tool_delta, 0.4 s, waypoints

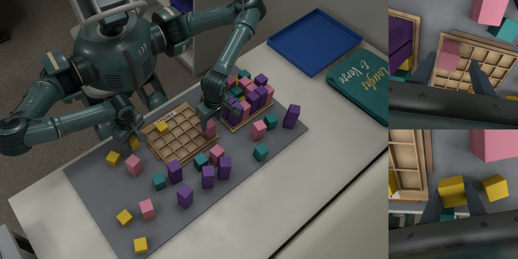R -215 1002 575, 0 100 -1, -58 0 -82, 37. L 65 940 618, -1 100 0, -76 0 -65, 57. Base. Camera 1075, 1 85 53, 100 -1 0

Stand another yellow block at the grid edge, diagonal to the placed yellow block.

R565432471500500532490 L582543513500500488500 B500500500
